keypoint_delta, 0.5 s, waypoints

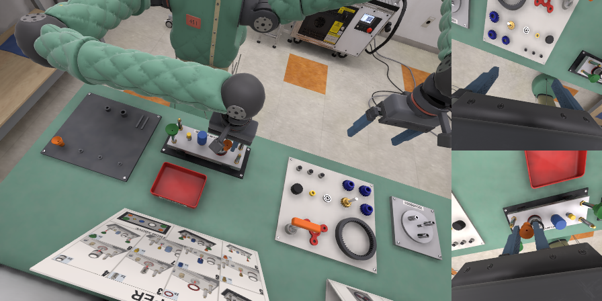R 75 524 276, 0 100 1, -96 0 29, 26. L 434 406 266, 0 100 0, -99 0 14, 110. Base. Camera 678, 12 89 44, 99 -13 0

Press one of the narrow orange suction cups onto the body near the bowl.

R547522499491499503512499497 L500500500 B500500500
